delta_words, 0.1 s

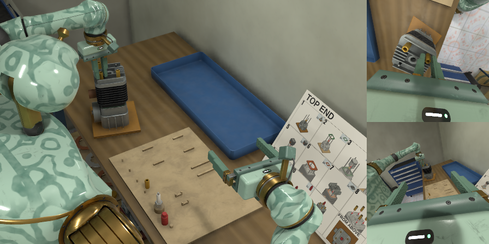R 111 720 770, -44 7 90, 90 9 43, 110. L -268 884 1307, 0 100 0, -85 0 -52, 16. Base. Camera 1109, 0 64 77, 100 1 0

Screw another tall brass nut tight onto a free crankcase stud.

R right 0 L right 0 ccw 9 close 16 B500500500
